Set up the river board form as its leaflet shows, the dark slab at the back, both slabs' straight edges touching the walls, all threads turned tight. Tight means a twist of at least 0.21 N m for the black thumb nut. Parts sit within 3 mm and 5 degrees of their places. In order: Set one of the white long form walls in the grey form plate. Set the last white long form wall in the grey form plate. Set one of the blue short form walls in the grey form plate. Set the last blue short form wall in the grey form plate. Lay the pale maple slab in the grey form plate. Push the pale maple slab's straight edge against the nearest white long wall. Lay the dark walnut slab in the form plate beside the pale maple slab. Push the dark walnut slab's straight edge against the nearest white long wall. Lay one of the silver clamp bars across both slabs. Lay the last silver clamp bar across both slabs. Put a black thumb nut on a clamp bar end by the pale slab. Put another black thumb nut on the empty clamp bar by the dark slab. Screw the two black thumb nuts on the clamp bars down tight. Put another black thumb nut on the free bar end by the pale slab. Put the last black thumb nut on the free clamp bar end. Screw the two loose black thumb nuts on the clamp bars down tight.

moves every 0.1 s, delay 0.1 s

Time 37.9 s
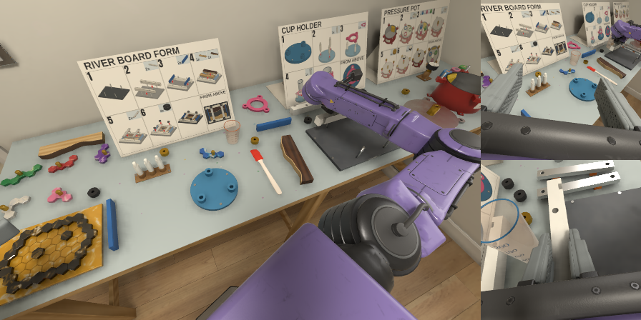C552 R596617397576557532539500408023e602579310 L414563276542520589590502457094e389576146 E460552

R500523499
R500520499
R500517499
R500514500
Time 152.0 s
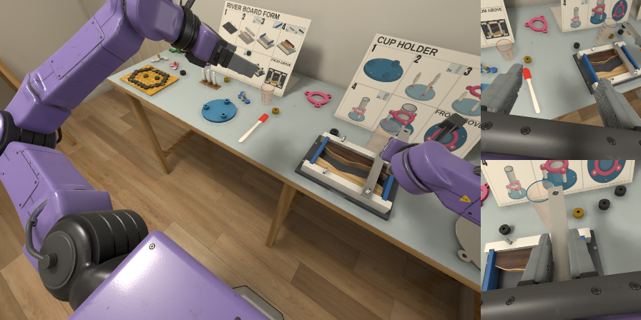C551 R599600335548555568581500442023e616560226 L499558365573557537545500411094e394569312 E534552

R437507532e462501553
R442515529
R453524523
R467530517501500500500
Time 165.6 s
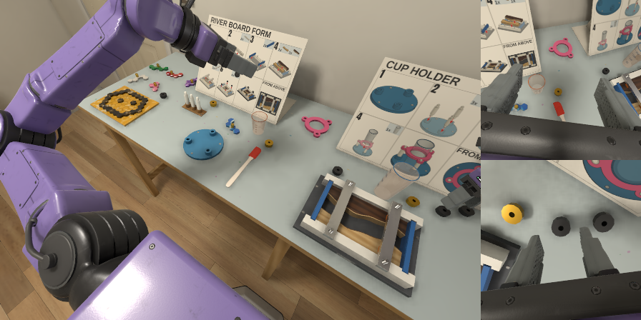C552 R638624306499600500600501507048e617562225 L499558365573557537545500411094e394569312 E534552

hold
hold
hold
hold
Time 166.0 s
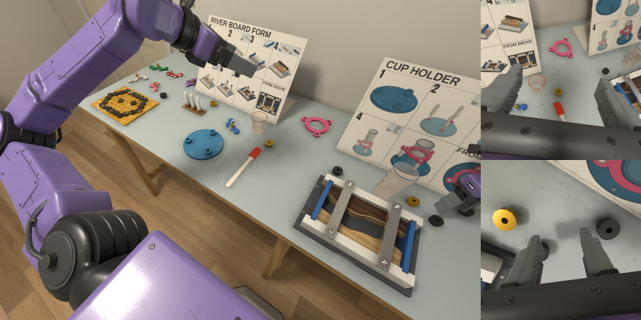C552 R638629306500600500600500507048e617564225 L499558365573557537545500411094e394569312 E534552

hold
R499487499500497500500
R498476498500494500500e501493497
R496471496500487500500e501489494
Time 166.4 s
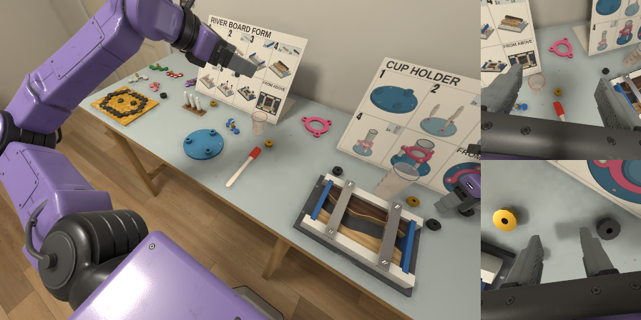C552 R638628306500600500600500508048e617564225 L499558365573557537545500411094e394569312 E534552

R493476494500481500500
R491483493500476500500
R490489492499473500500
R489493492499473500500
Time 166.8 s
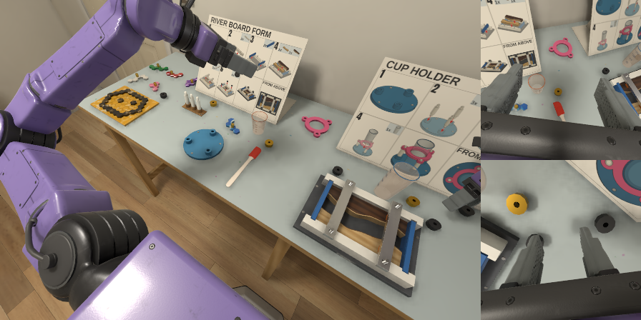C551 R636621305500600500597500523048e617561223 L499558365573557537545500411094e394569312 E534552

R489496491499472500500
R489498491500472500500
R489499491500472500500
R489500491500473500500
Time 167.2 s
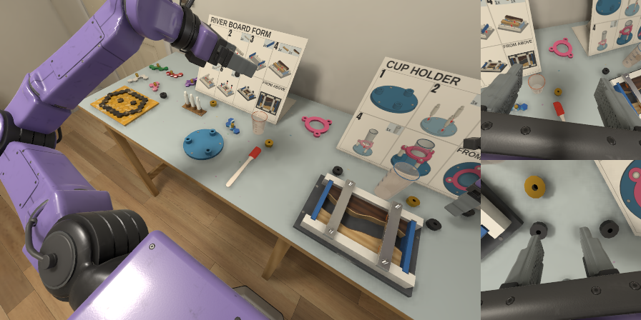C552 R633619302501600500587500550048e618559220 L499558365573557537545500411094e394569312 E534552

R489501491500473501500
R489502491500473501500
R489503491500473501500
R488505491500472500500
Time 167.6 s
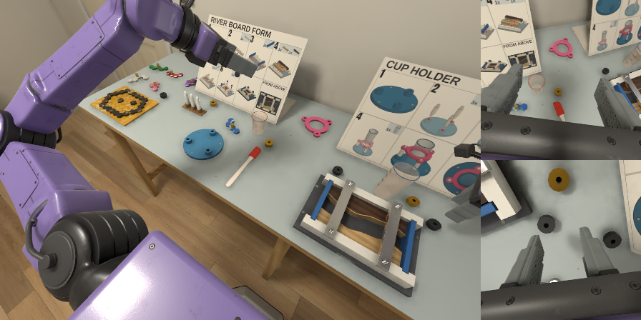C552 R630619300501600500569500572048e619558217 L499558365573557537545500411094e394569312 E534552

R489508492500473500500
R491514493500475500500
R493519494499478500500
R495523496499485500500
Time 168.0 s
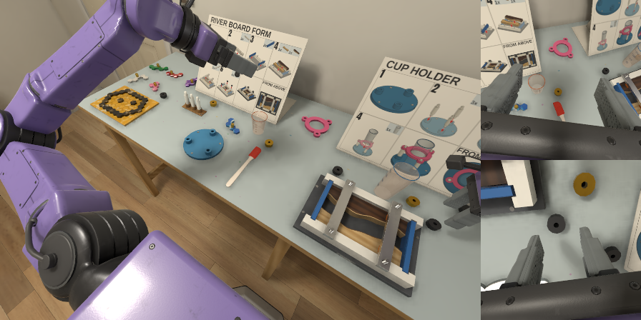C551 R627621297501600500547499588048e620558214 L499558365573557537545500411094e394569312 E534552

R497522498
R499517499
hold
hold
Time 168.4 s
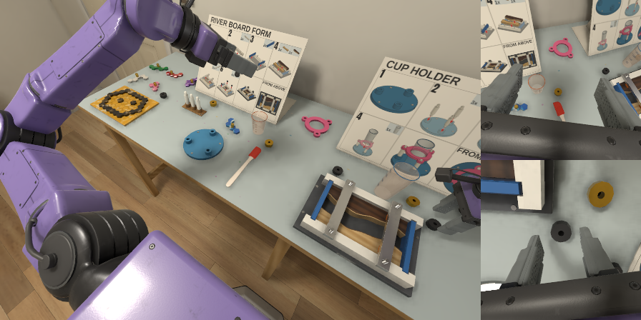C552 R626627296501600499535500594048e620560214 L499558365573557537545500411094e394569312 E534552

hold
hold
hold
R500507500
R500514500501501501500
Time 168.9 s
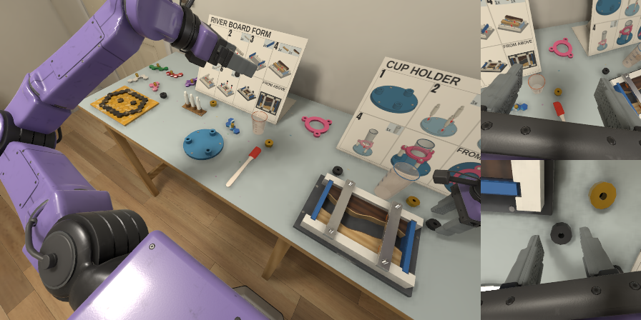C551 R626628296501600500535500594048e620561214 L499558365573557537545500411094e394569312 E534552

R500519500
R500519500
R500515500
R500509500500500500500
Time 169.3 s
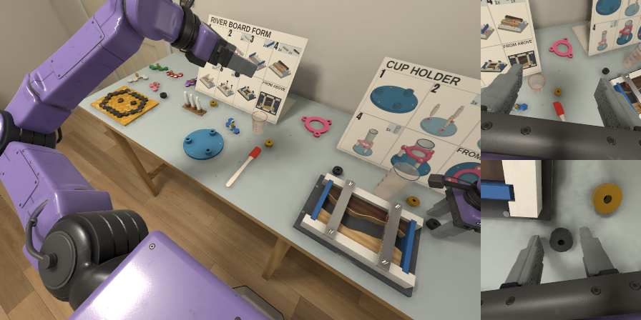C551 R626634296500600500535500594048e621563214 L499558365573557537545500411094e394569312 E534552

hold
R499501500500500500460
R500500500500500500460
R500500500500500500460
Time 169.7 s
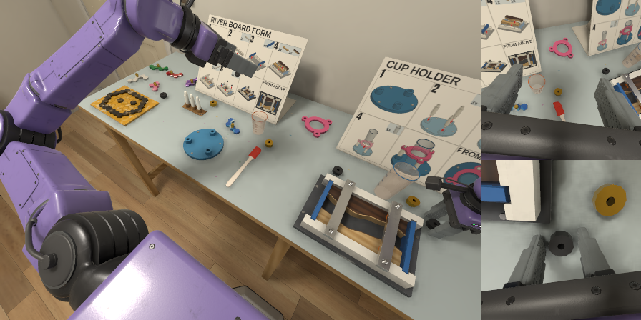C551 R626635296500600500535500594029e621564214 L499558365573557537545500411094e394569312 E534552

R500500500500500500490
R500499500500500500490
R500493500500500500490
R500487500
R500479499
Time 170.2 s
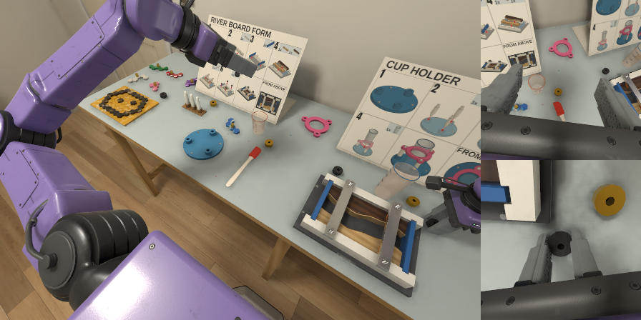C552 R626634296500600500535500594027e621564214 L499558365573557537545500411094e394569312 E534552

R500474499
R500470500
R500471500
R500477500
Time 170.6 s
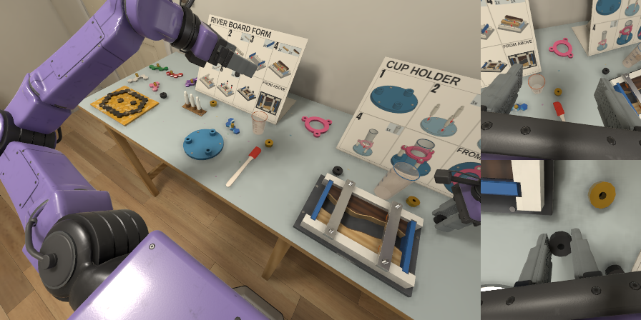C551 R626627296500600500535500594027e621561213 L499558365573557537545500411094e394569312 E534552

hold
hold
hold
hold
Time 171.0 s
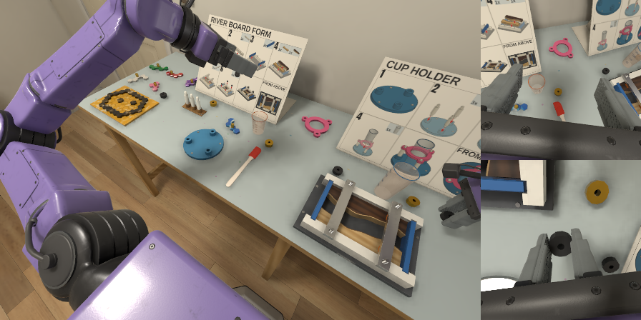C551 R626623296500600500535500594027e620558213 L499558365573557537545500411094e394569312 E534552

hold
L490507510500498500460
L478514520500496500460
L465523533500493501469
L457529540499491501500
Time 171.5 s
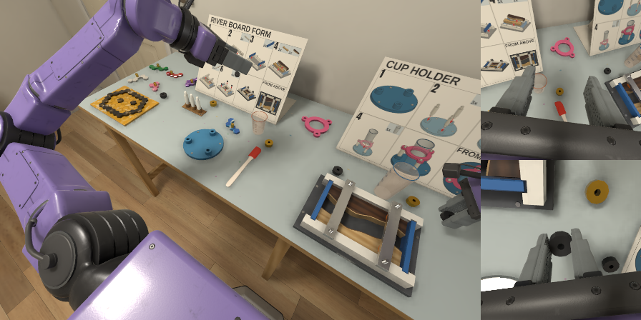C551 R626623296500600500535500594027e620558213 L497559367573557538546500411054e393570311 E534552

L452532544499489501500
L451534546499487501500
R500500500 L450534547499485501500
L449534547499484502500
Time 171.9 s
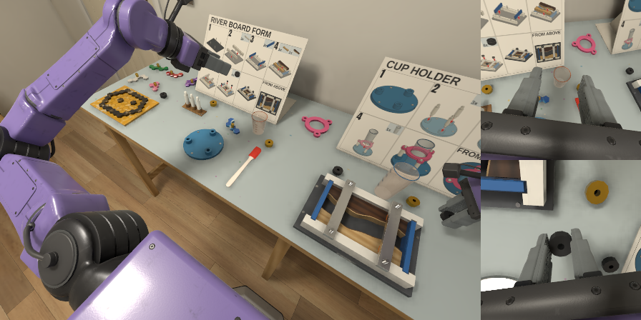C552 R626622296500600500535500594027e620558213 L486567378569558543553500415049e390574306 E534552

L448534547499483502500
L448534547499483502500
L448534547499482501500
L448534547499482501500
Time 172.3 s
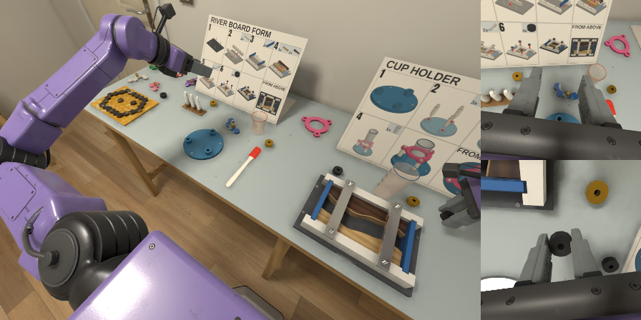C551 R626622296500600500535500594027e620558213 L469578393560559554568500426049e387577303 E534552

L448534547499481501500
L447534547499481502500
L448534547499481502500
L448534547499481502500
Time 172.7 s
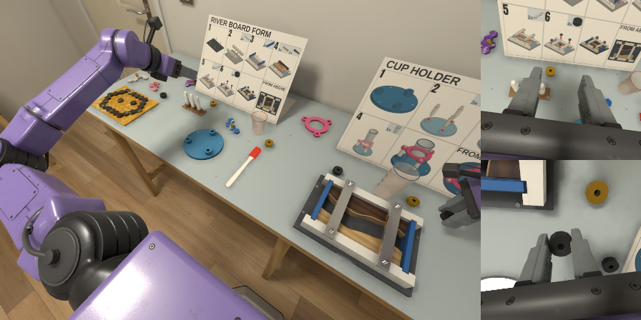C551 R626622296500600500535500594027e620558213 L454588408548561563580499440049e387578303 E534552

L448533546499482501500
L448534546499482501500
L448533546499483501500
L448533546499484501500
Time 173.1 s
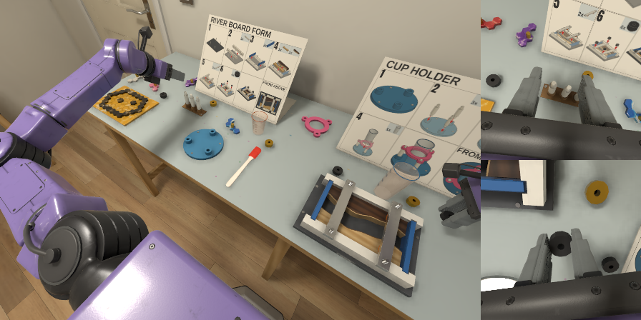C551 R626623296500600500535500594027e620558213 L439598421535562570590499456049e389577306 E534552

L449533545499485501500
L450534544500486501500
L455535540500488501500
L461534534500490501500
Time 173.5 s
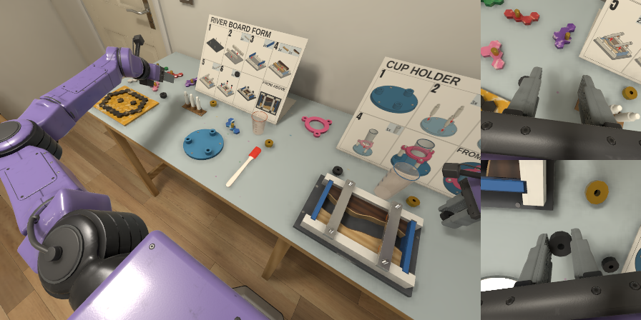C552 R626622296500600500535500594027e620558213 L424609435523564573595499470049e394574312 E534552

L471533525500492500500
L481531517
L490528510
L496524505
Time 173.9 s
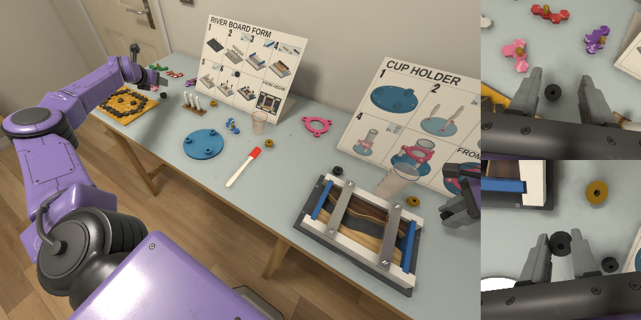C552 R626623296500600500535500594027e620558213 L413619444517564575598500479049e401572319 E534552

L499516502
L499509501
hold
hold
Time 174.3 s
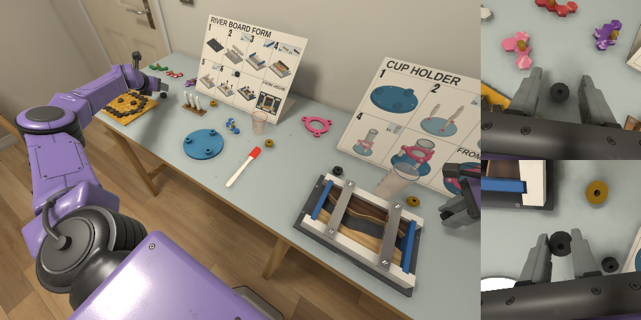C552 R626623296500600500535500594027e620558213 L412625445516564575598500480049e403573321 E534552

hold
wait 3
L501500499
hold
hold
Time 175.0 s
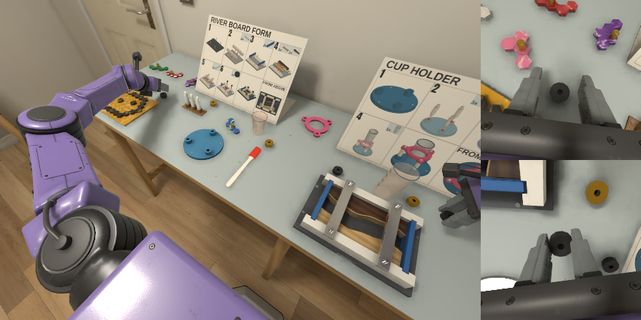C552 R626623296500600500535500594027e620558213 L412625445516564575598500480049e403573321 E534552

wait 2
L502505501500500501500
L503510502500501501500
L503514502
L502516502
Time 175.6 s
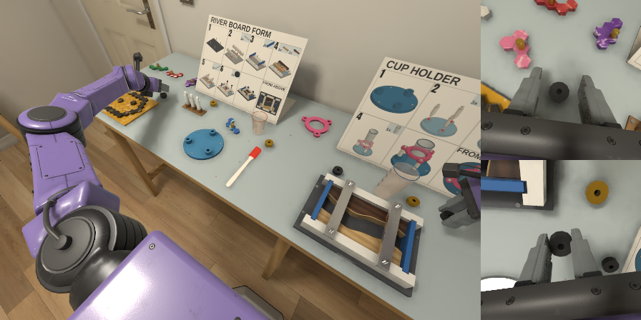C551 R626622296500600500535500594027e620558213 L413626445516564575598500480049e403573322 E534552

L501515501
L500514500
hold
hold
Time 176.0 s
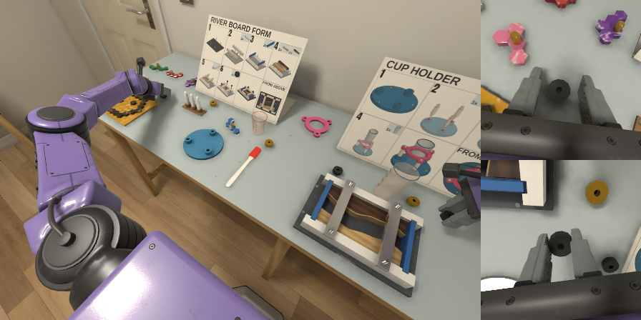C552 R626623296500600500535500594027e620558213 L413631446516564575598500479049e405575323 E534552

L500502500
L500501500500500500460
L500500500500500500460
L500500500500500500469
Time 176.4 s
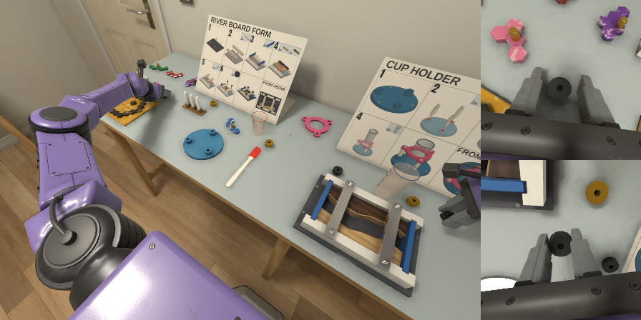C552 R626623296500600500535500594027e620558213 L413632446516564575598500479031e405575323 E534552

hold
L500498500
L500493500
L500487500
L500480499
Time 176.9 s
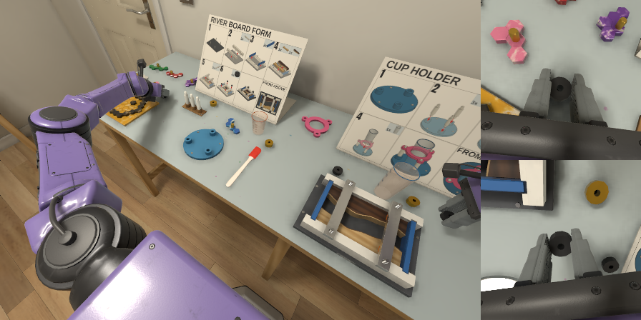C552 R626623296500600500535500594027e620558213 L413632446516564575598500479028e405575323 E534552

L500474499
L501471499
L500470500
L500477500
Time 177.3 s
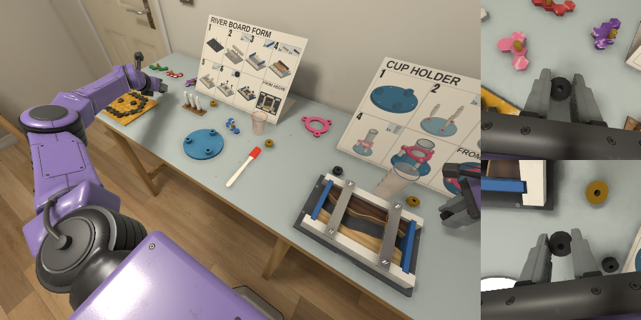C552 R626623296500600500535500594027e620558213 L413626445516564575598501479028e404573322 E534552

hold
hold
hold
hold
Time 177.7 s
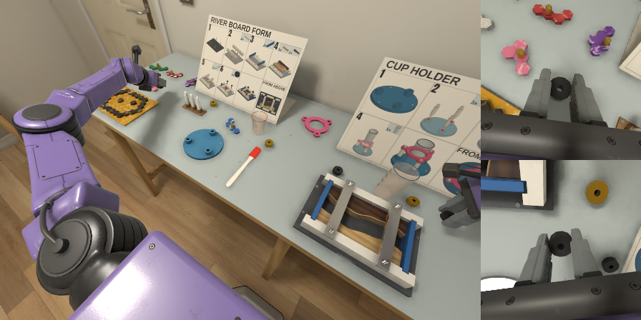C551 R626623296500600500535500594027e620558213 L413620445516564575598501479028e403572321 E534552

hold
R492491496500501500500 L500490500
R482482491500504500500 L501480499
R467478483500508500500e503495481 L508470494500501500500
R454480476500512500500 L516466487500502500500
R444485471500516500500 L531470476500504500500
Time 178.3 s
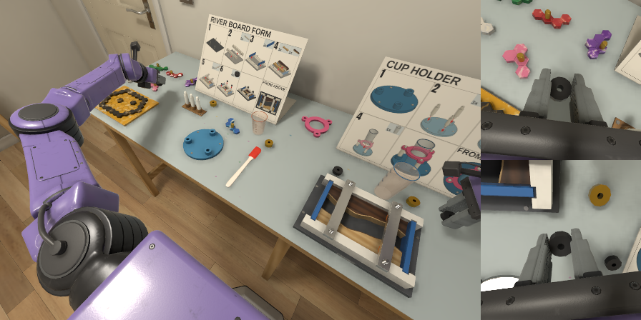C552 R622619294500600500538500592027e620557210 L414616445516564575598501479028e402571320 E534552

R439488469500518500500 L545477467500505500500
R437490468499520501500 L555486460500506500500
R437491468499521501500 L560492456500507500500
R438492468499521501500 L563496454499508500500
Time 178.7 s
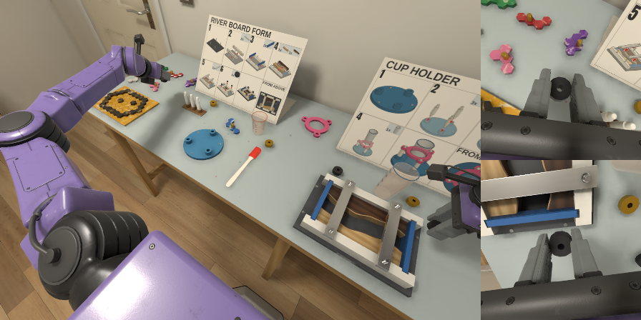C551 R605615286501600501553499585027e621557204 L425608437519564574597501475028e396572315 E534552

R440494470499519501500 L564499453499509500500
R446497472500516501500 L564500452499510500500
R454500476500513501500 L565500452500511500500
R463504481500509500500 L565500452500511500500e494503492
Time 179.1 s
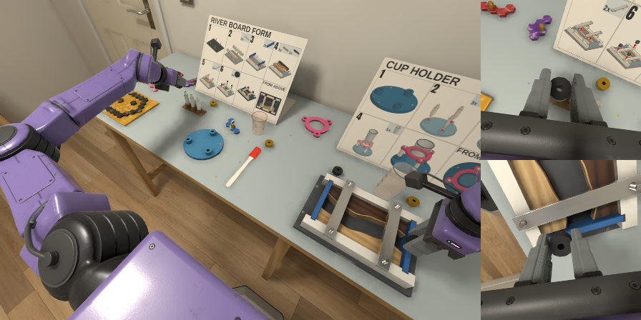C551 R587613277500600500569500573027e622556201 L443607424525564572594501467028e391576309 E534552

R472508486499506500500 L565501452500511499500e496500496
R482512491 L565501452499512499500
R490514495500502501500 L564502452499512500500
R496512498 L564501452499512500500
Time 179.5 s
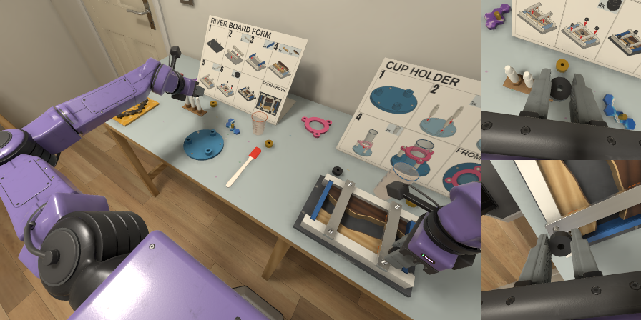C551 R577615273500600500575500567027e622557201 L462608410533564570590501457028e390577307 E534552

R499507499 L564501452500512500500
L565500451500513500500
L564500452500513500500
L564500452499513500500
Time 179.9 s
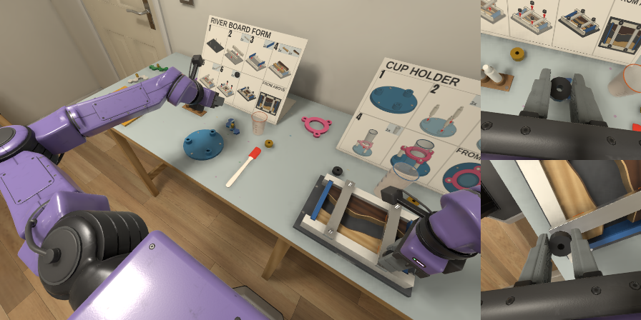C551 R576618272499600500575500566027e622558201 L480608396541564565584501446028e391575309 E534552

L563500452499513500500
L563500452499513500500
L563500452500513499500e524488524
L563500452500512499500e529488526
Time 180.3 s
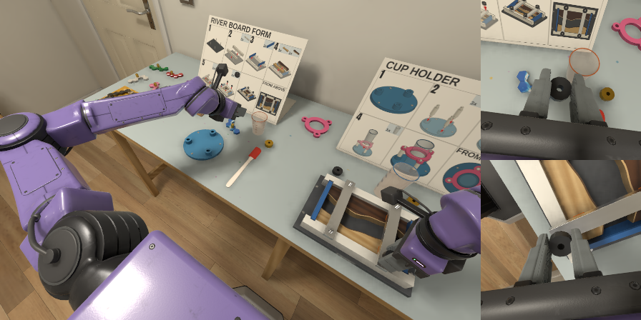C552 R576618272500600500575500566027e622558201 L499608382549565559577501436028e396572315 E534552

L563501451500512499500
L564500451500512500500
L564500451500512500500
L563499451500512500500
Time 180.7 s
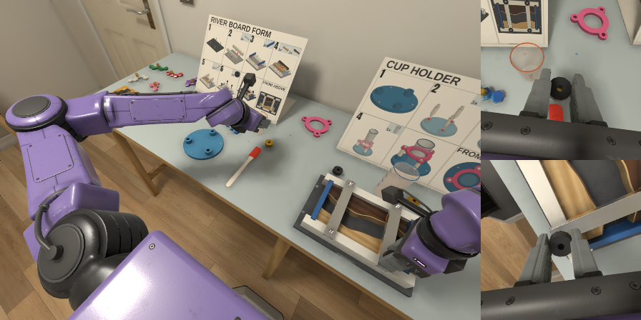C552 R576617272500600500575500566027e622558201 L518607368556564552568501427028e405567323 E534552

L563500451500511500500
L562500451500511499500
L562500452500511499500e557489521
L562500452500510500500
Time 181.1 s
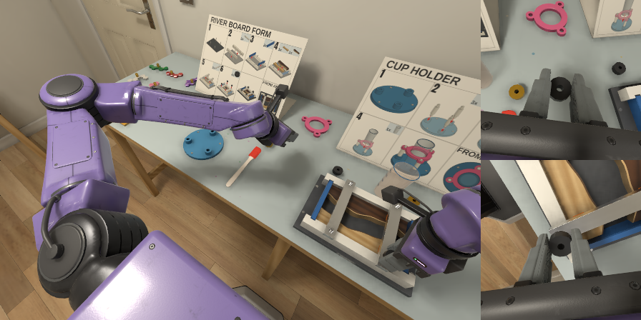C551 R576617272500600500575500566027e622558201 L537607353561565546559501420028e420562331 E534552

L563499452500510500500
L563500451500509500500
L562500452500508499500
L557502455500507499500
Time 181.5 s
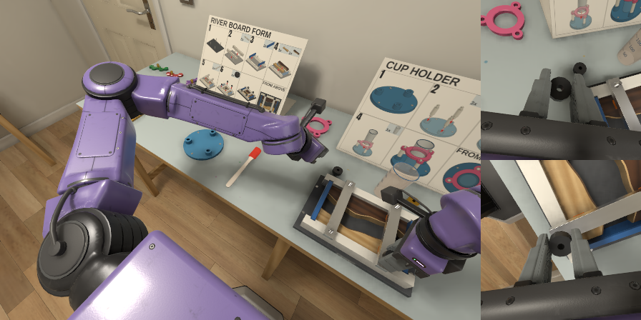C552 R576618272500600500575500566027e622558201 L555608339565565539551501414028e439559336 E534552

L552504460500506499500
L542509467500505500500
L533513475
L521517484
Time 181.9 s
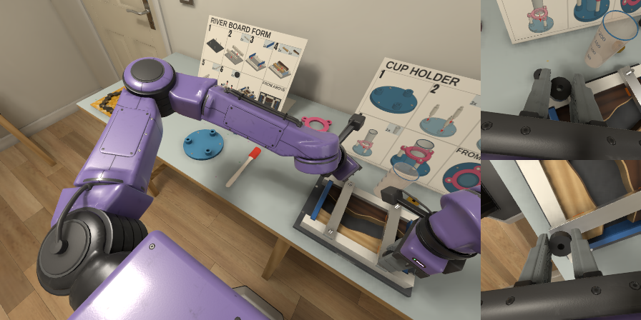C551 R576618272500600500575500566027e622558201 L572609327568565535545501411028e457557336 E534552

L511518492500501499500
L504515497
hold
hold
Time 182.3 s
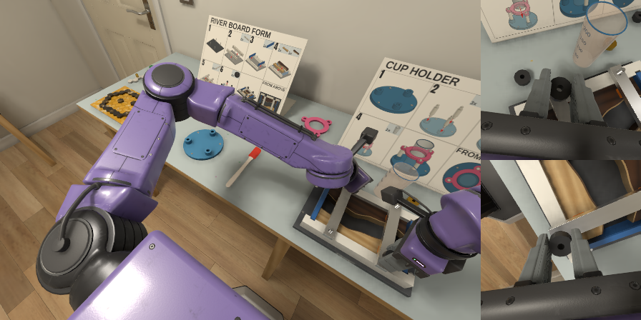C551 R576618272499600500575500566027e622558201 L577614323569564534544501410028e463560335 E534552

hold
hold
hold
L499502499
L499503499
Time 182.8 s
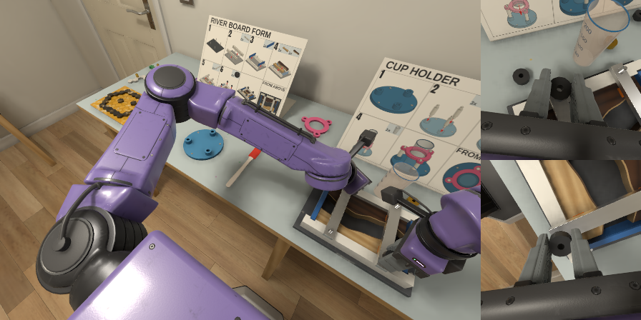C551 R576618272499600500575500566027e622558201 L577615323569564534544501410028e464560336 E534552

L499506499
L499507499
L500507500
L500507500
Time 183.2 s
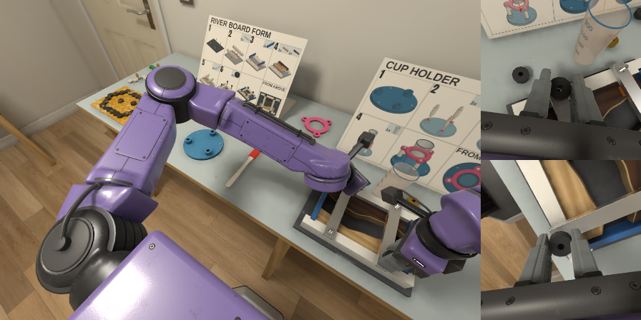C551 R576618272499600500575500566027e622558201 L577617323569564534544501410028e464561336 E534552

L500507500
L500507500
L500506500
hold
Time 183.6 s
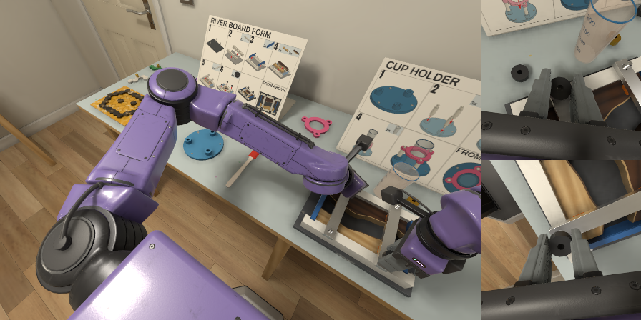C551 R576618272499600500575500566027e622558201 L577619323569564534544501410028e464562336 E534552

hold
hold
R501502500
R501504499
R501506499
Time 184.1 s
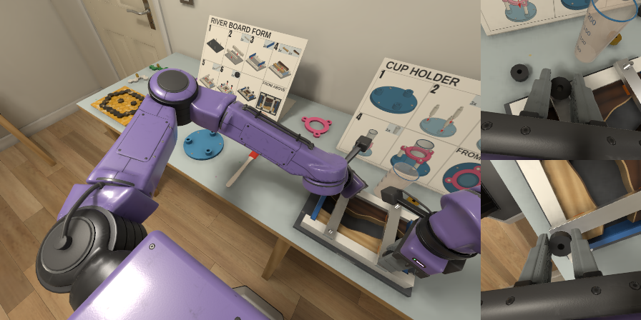C551 R576618272499600500575500566027e622558201 L577619323569564534544500410028e464563336 E534552

R501508499
R500508500
R500508500
R500508500
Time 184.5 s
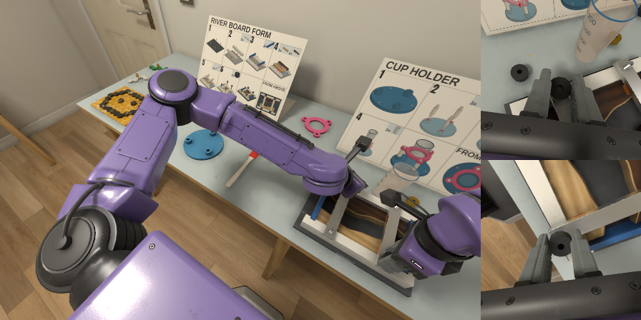C551 R577620272499600500575500566027e622559201 L577619323569564534544500410028e464563336 E534552

R500508500
hold
hold
hold
